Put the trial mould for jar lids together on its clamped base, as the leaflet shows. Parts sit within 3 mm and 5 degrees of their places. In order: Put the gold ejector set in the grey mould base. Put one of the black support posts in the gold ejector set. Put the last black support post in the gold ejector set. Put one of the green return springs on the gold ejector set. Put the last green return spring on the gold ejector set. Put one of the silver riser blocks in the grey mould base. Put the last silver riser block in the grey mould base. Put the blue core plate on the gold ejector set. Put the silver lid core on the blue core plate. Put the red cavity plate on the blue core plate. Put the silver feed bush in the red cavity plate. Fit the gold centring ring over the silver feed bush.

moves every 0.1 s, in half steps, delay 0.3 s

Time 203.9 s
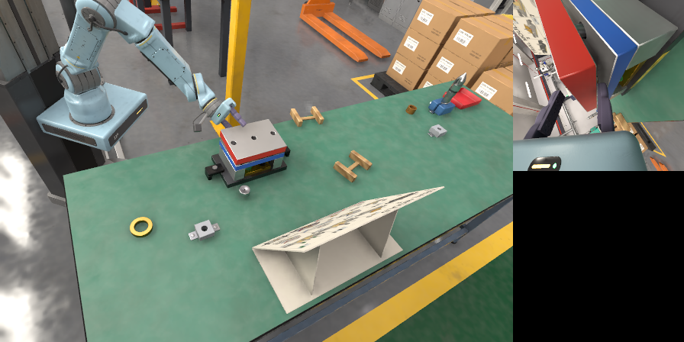C548 R500669438573548451460588526053e407585456

R495506503
R497504502
R497506502
R497506502
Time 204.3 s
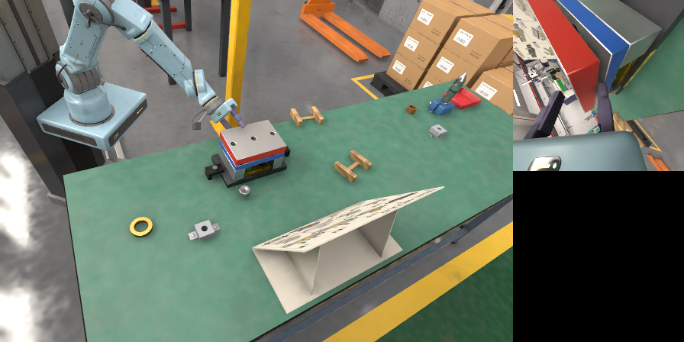C548 R499670438569556454453583531053e406584457

hold
hold
R493504504
R490502506
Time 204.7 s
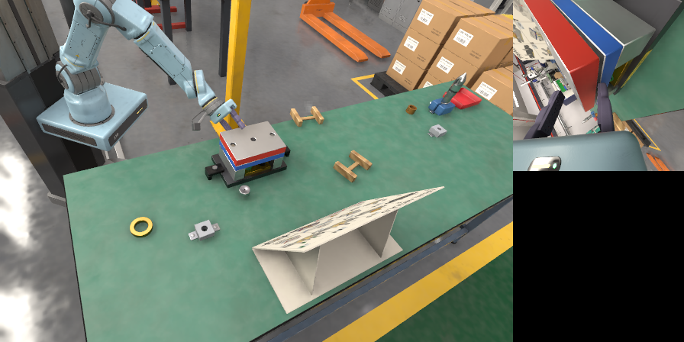C548 R498670439569556454453583531053e406584457

R484492509
R478484515
R473464518
R473450518501500502500
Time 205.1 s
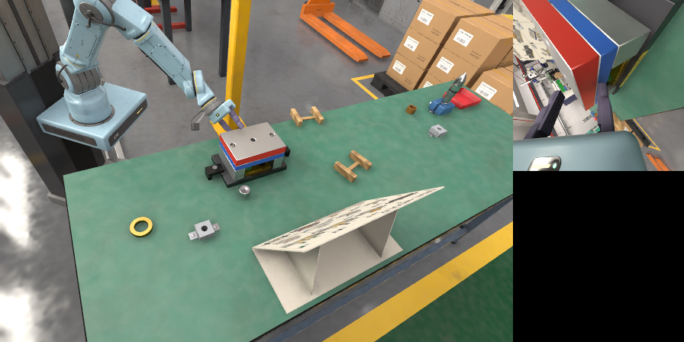C548 R497671439569556454453583531053e406584457

R484452512
R496460505e473482520
R500478500e486492508
Re495496503
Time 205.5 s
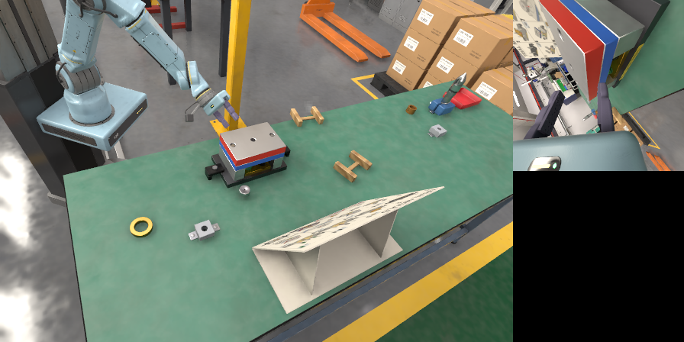C548 R492664443568557454453582531053e399578463

R501500502
hold
hold
hold
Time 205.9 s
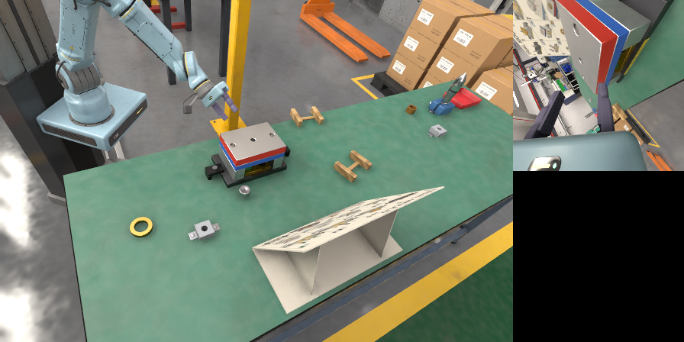C548 R491658444568557454453582531053e396575466

R500502500
R500504500
hold
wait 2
R502500499
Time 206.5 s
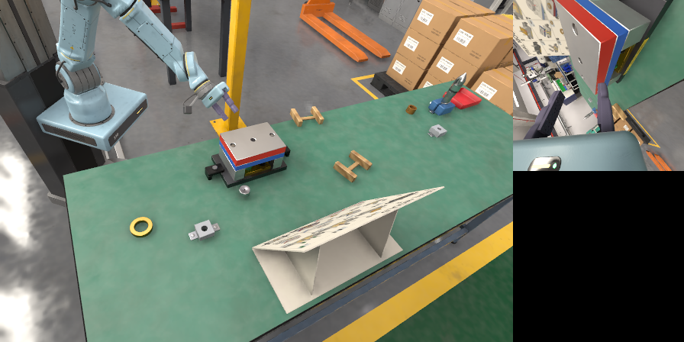C548 R491659444568557454452582531053e396576466

R504500500
R512498500498496501500
R520496502495494499500
R529494502494490497500e514506501
R537492504494488497500e518508503
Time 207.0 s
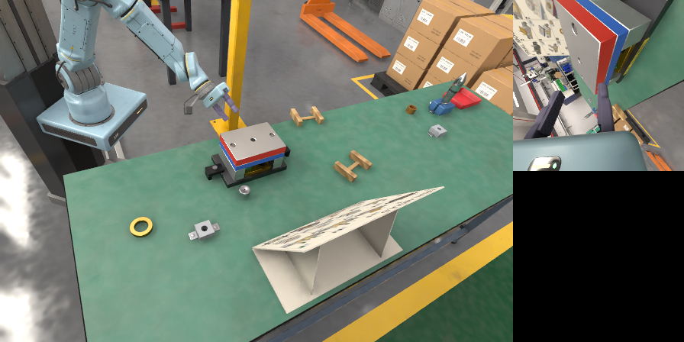C548 R492659444568557454452582531053e396576466

R545490506491484496500e523510503
R552492507488482495500e527514503
R559492510486480496500e531516505
R561490513485478497500e535518508
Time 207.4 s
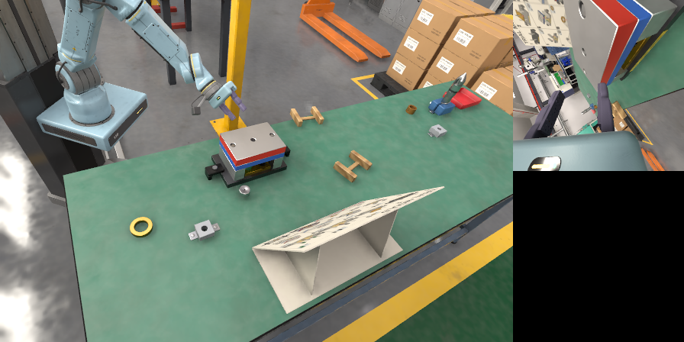C548 R499657444573554457452584523053e399577466

R563490517480476498500e535518510
R567492519477474497500e539522512
R569496523476472498500e541524516
R570496529474470499500e543526519
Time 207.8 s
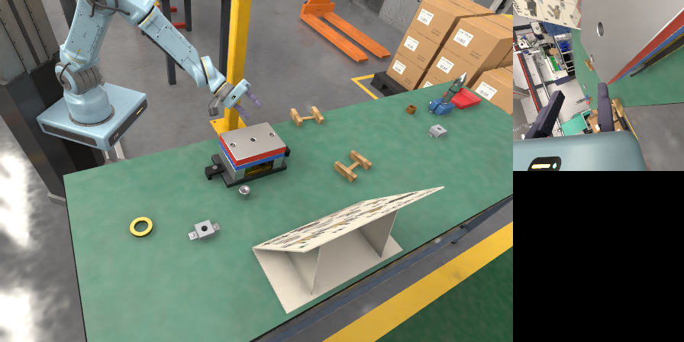C548 R512655447580547464451587506053e406581467

R567498533470470501500e542526522
R568500537469468502500e545528527
R565502541467470503500e543528531
R563504545464470505500e542530533
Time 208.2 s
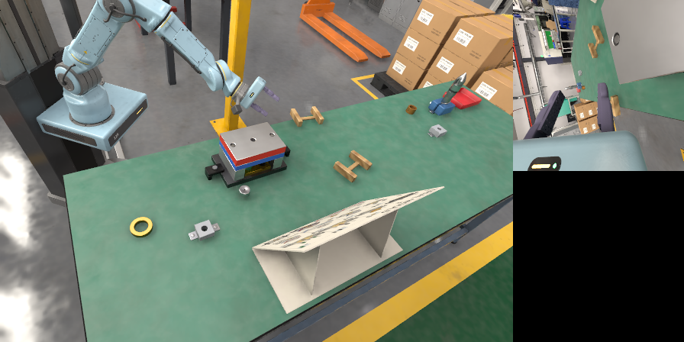C548 R527654452587541473453586478053e415586471

R559506547462470506500e540532537
R554504550462470506500e536530539
R550504552459472505500e534530543
R548504551459474505500e532530544
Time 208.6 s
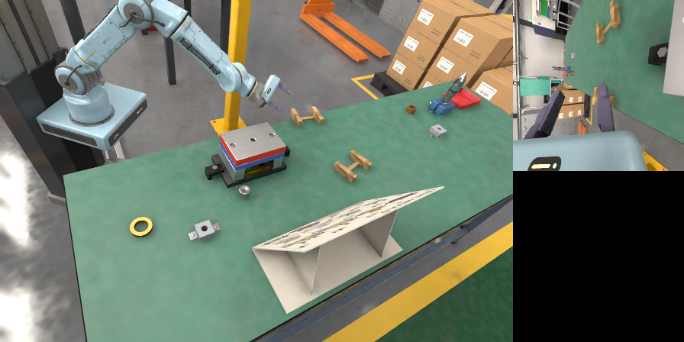C548 R541655461591538484459574447053e425592478

R543504551459476505500e529530543
R538500550461478504500e525526543
R534498552461480504500
R531500549463482503500
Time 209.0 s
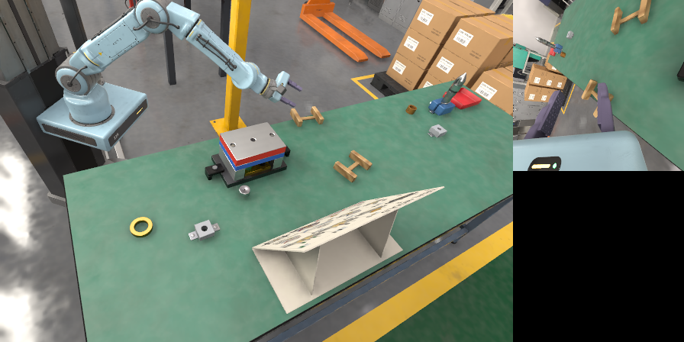C548 R552656473592538491470552420053e432599487

R526498545466484501500
R524496542469486502500
R519496537473488502500
R515494530477490500500
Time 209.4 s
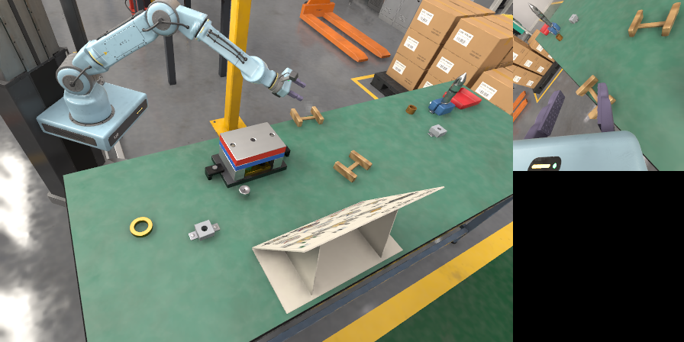C548 R559656483592539493482525405053e437604496

R511494528481492499500
R508498523486494499500
R505498513491496501500
R503498505496498500500
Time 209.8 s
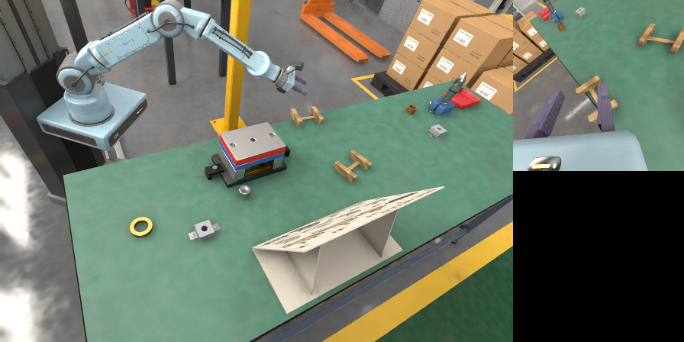C548 R563655491592538493490506401053e439608502

hold
hold
hold
R500518500500500500484
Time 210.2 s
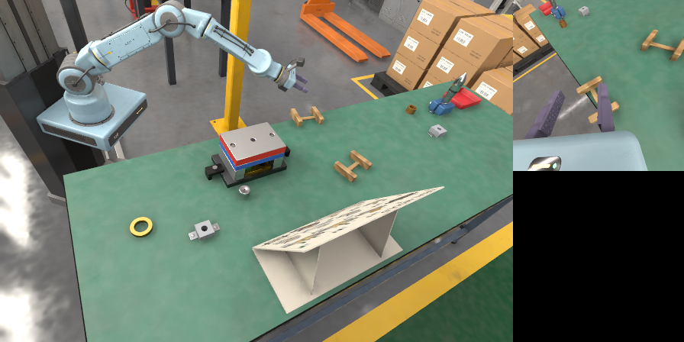C548 R564655494593537493493500400053e440610505

R500540500500500500460
R501564502500500500460
R501578502500500500460
R500584500
R500578500500502500460
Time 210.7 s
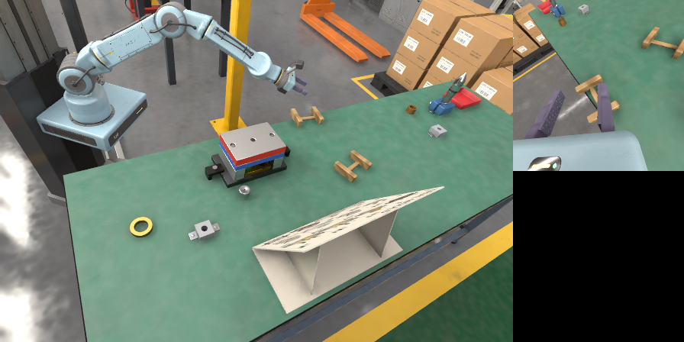C548 R564659494592537493493500400053e441611506

R500560500502502499460
R500544500500500500500
R499522498
hold
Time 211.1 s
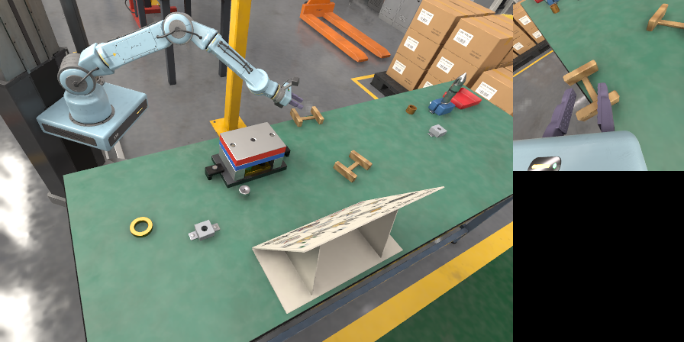C548 R565675494592538493493500400028e445621512

hold
hold
hold
hold
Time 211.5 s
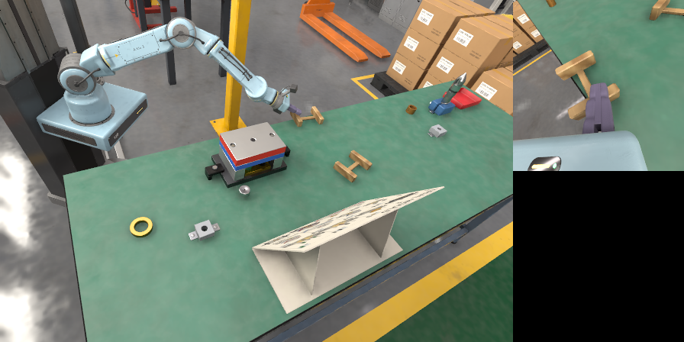C548 R564681494592538493493500400000e446625514

R502508499
R502516499
R502518499501500497500
R502514499
R502514499
R501512497
hold
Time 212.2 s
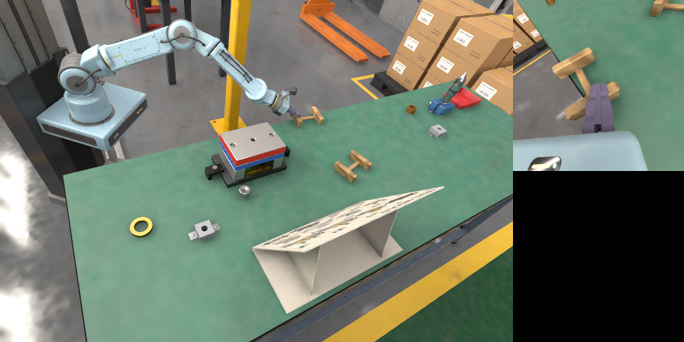C548 R565684494593537493493500400000e447627515

R499510498499502503500
hold
hold
R503510485
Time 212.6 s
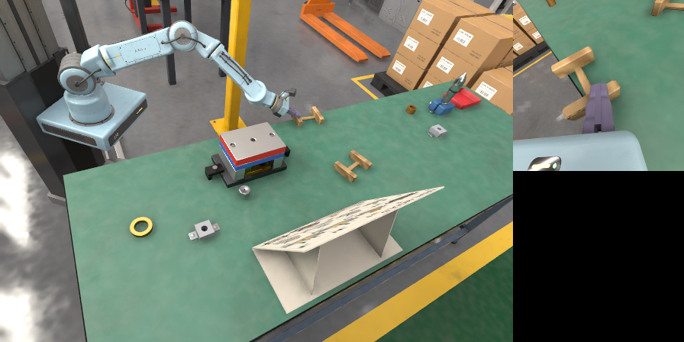C548 R565685494593536494493500400000e447628515

R507510468
R508510458501502502500
R509510460
R509510460499504503500e509506463
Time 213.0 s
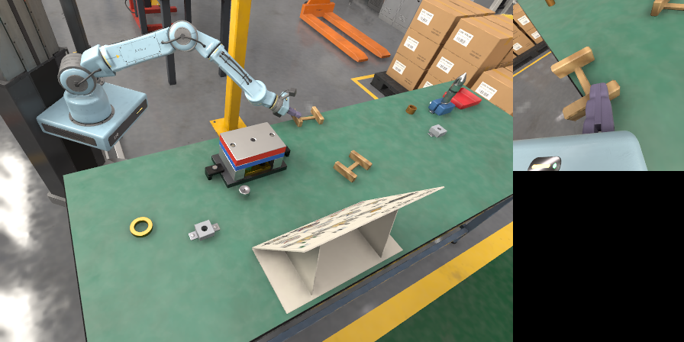C548 R565685493593536493492500400000e448628515

R508510458e509506463
R508510458
R509510460501502502500
R508510458
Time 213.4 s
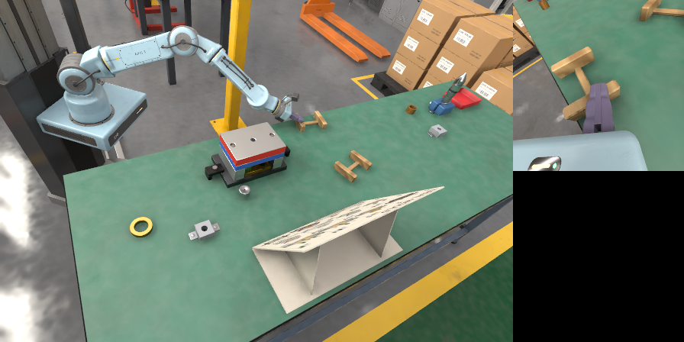C548 R567685485593536492491500400000e449629508

R508510461499502503500
R507510464499504503500
R507508468
R503502477
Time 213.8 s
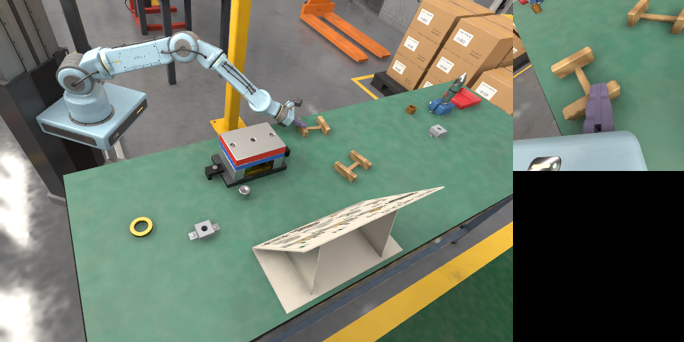C548 R569685477593536491490500400000e451631501

R500494488
R499486498
R500480500
R500488500
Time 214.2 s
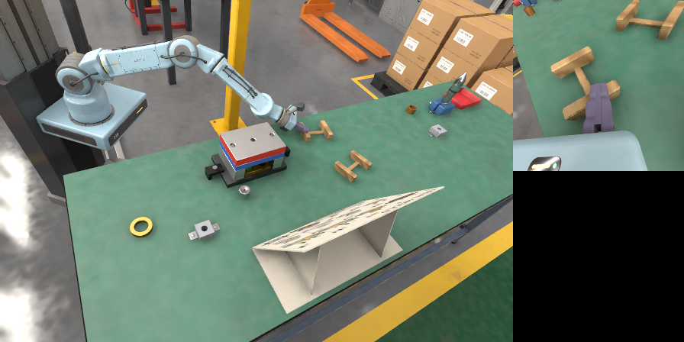C548 R570685471593536489488500401000e451632496

hold
hold
R494478497
R485456490500498500500
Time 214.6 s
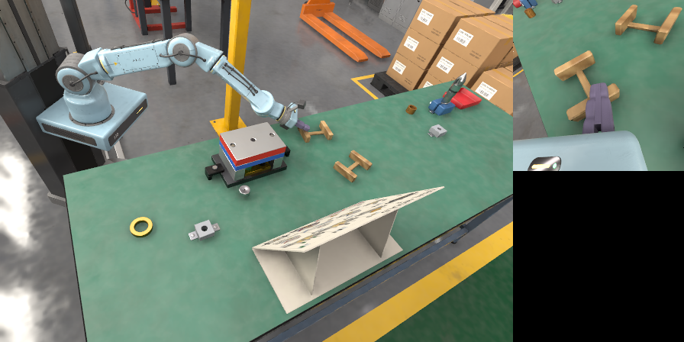C548 R570682471592537489488500401000e451630495

R470432480501496502500
R458424471499496503510
R448422465499494503509
R441428458500492504514e442418427
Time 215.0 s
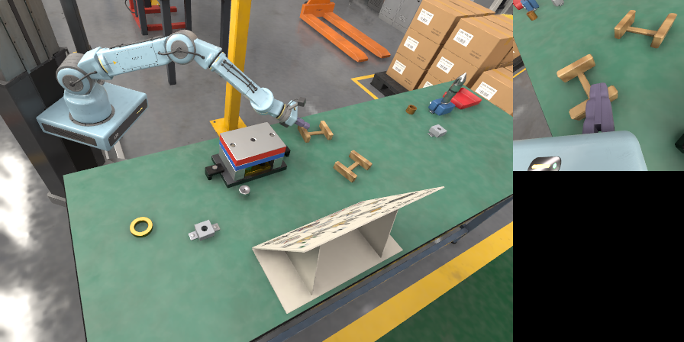C548 R569677470593537490489500401000e449626494

R435444443500490504500e437428411
R430458439500490504512e435440411
R426474436501488506500e434452409
R425486430501488506506e436464408
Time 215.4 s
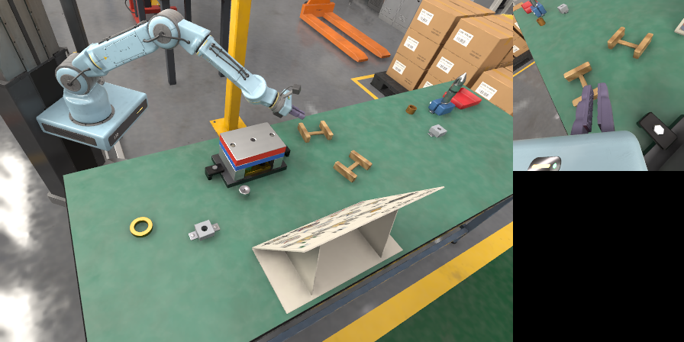C548 R558661462592539493493500400008e439608483

R424496424501488506500
R427500425501488506506
R433502423500488507500
R435502420499486505504
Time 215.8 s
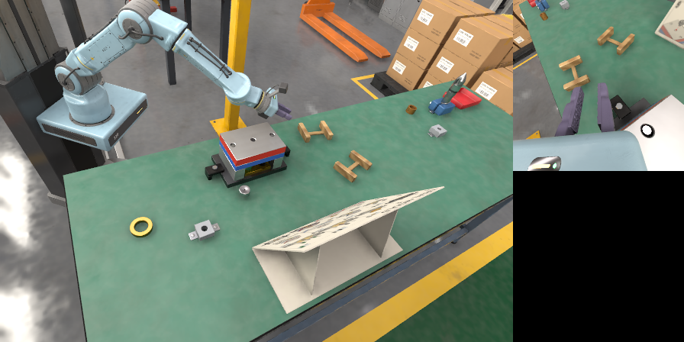C548 R543655448591542501501499400026e425597465

R438504416500486504500
R442504411501488506500
R449502407500488507500
R454502409500488507508
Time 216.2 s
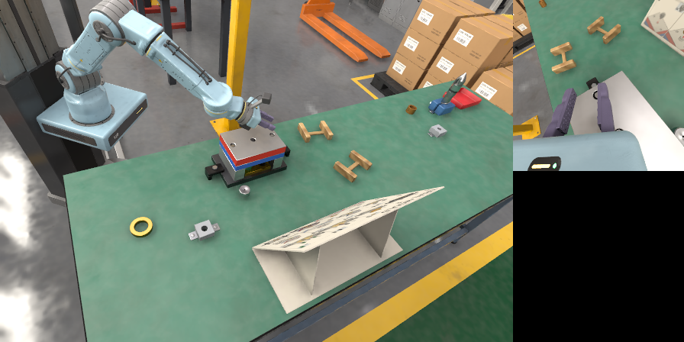C548 R528655432588546509511499401036e414593451

R456504403500488507500
R459506404499488505500
R461518405499488505500
R465532412500488504500
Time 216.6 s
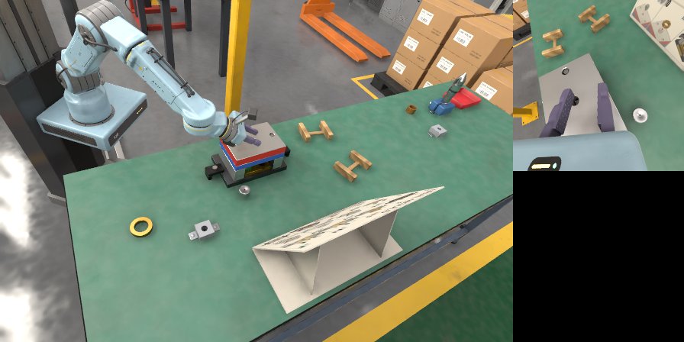C548 R516655412585550517520500402042e410595442

R474558434499492503500
R486582460499494503500
R498592485
R508590498
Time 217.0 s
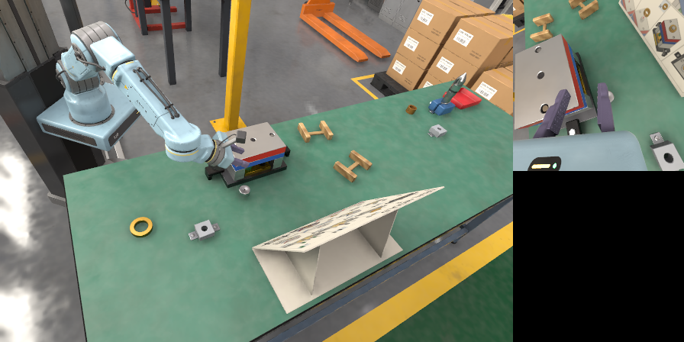C548 R507659392581554524529500404044e409604431

R513572506
R515546505
R509522504
hold
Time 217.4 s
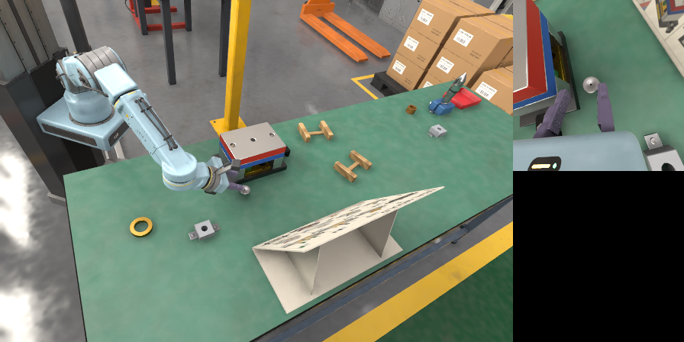C548 R506677387579555526531500405044e412615424

R500500500
hold
R500502500
R503504501
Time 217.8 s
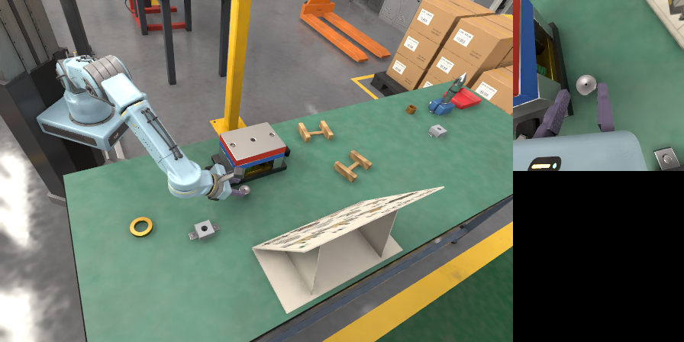C548 R508684388580555526531500405044e414619424

R504506502
R505508504
R504508502500502500500
R505508501
R505508501
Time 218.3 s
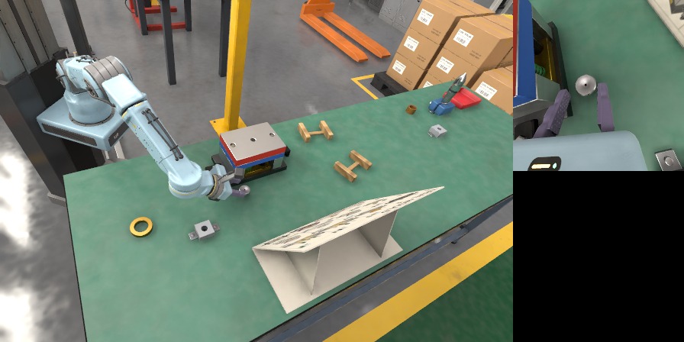C548 R509684388579555526531500405044e414620423

R506508503
R506506503
R506506503
R506506503
